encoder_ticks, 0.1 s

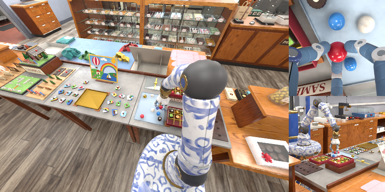R joints -28 24 -10 121 7 36 -29, 422 132 59, 0 0 -100, 74 68 0, 25, tips 0 -20 146, 19 11 146, -18 10 147. Torso joints 526. Base. Camera 12 168 714, 59 14 -80, 23 -97 0
1725,2317,1937,3426,2126,2453,1722,25,0,-20,146,19,11,146,-18,10,147,526,0,0,2048

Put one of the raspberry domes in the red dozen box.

1793,2284,1919,3482,2133,2430,1612,10,0,-15,144,13,8,144,-12,6,144,526,0,0,2048
